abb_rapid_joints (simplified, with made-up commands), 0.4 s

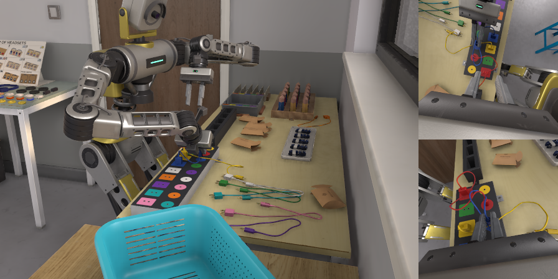R joints 60 58 -78 114 -68 56 -64, 346 -94 819, -17 71 -68, 97 23 1, 11. L joints 86 32 -72 141 -93 82 32, 260 8 950, 10 -41 -91, -97 -24 0, 33. Torso joints 331. Base. Camera 982 -1195 1320, -45 82 -34, 88 48 0
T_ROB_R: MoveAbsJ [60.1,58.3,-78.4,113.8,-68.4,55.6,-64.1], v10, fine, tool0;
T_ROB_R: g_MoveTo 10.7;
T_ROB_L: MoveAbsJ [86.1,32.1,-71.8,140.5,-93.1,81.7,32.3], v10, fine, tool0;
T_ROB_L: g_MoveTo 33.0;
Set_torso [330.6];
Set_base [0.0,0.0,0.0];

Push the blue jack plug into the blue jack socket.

T_ROB_R: MoveAbsJ [59.4,58.0,-78.7,113.1,-68.6,55.3,-64.9], v20, fine, tool0;
T_ROB_R: g_MoveTo 0.0;
T_ROB_L: MoveAbsJ [86.0,32.1,-71.8,140.4,-93.0,81.7,32.2], v10, fine, tool0;
Set_base [-0.1,0.0,0.0];
